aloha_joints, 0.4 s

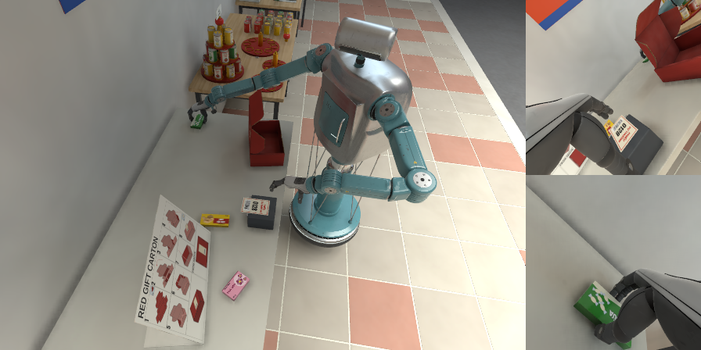R joints 56 33 -35 41 20 -44 41, 662 -494 799, 10 -6 -99, 83 -54 12, 54, tips 15 14 124, 21 82 125, 4 83 125. L joints 56 74 -58 112 89 -35 -16, 496 269 953, 19 -18 -97, -69 68 -26, 96, tips 15 13 123, 21 -106 124, 4 -107 125. Torso joints 300. Base. Camera 910 912 1912, -29 -60 -75, -92 39 4
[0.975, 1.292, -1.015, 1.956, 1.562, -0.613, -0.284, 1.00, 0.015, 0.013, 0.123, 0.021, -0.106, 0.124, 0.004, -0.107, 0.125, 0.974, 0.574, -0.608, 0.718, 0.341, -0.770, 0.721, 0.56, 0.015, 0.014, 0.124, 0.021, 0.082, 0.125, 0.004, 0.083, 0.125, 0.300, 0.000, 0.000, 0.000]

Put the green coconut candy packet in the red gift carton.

[0.975, 1.294, -1.015, 1.958, 1.562, -0.612, -0.284, 1.00, 0.015, 0.013, 0.123, 0.021, -0.106, 0.124, 0.004, -0.106, 0.125, 0.964, 0.613, -0.596, 0.825, 0.350, -0.850, 0.727, 0.41, 0.015, 0.023, 0.123, 0.021, 0.075, 0.125, 0.004, 0.079, 0.124, 0.301, 0.000, 0.000, 0.000]
